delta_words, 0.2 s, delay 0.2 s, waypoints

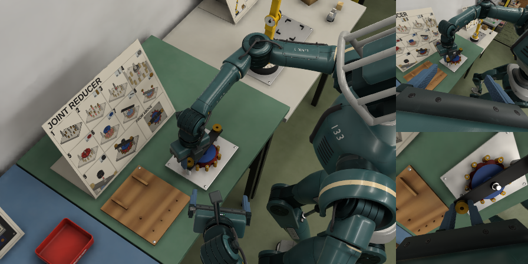R 30 1281 789, 1 100 0, 82 -1 58, 28. L 98 1042 541, 7 51 86, 99 3 -10, 110. Base. Camera 1363, 4 82 58, 100 -4 0

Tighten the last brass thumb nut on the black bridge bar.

R left 1 up 1 cw 29 close 4 L right 0 B500500500
